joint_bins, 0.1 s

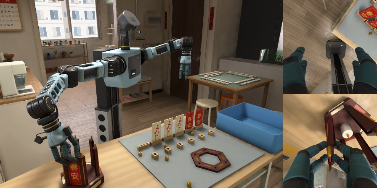R joints 88 113 -97 52 -61 79 8, 188 -757 153, 36 10 -93, -29 96 -1, 8, tips 18 -12 131, 19 12 131, -19 12 131, -19 -11 131. L joints 108 41 -90 107 -73 98 -24, 430 129 291, 0 0 -100, 0 -100 0, 112, tips 19 66 131, 19 -66 131, -19 -66 131, -19 66 131. Torso joints 754. Base. Camera 677 -1262 620, -36 88 -32, 93 37 -1

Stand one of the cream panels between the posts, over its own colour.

128 128 128 128 128 128 128 32 128 128 128 128 128 128 128 128 128 128 128 128 128 128 128 128 128 128 128 255 128 128 128 128 128 128 128 128 128 128 128 128 128 128 128 128
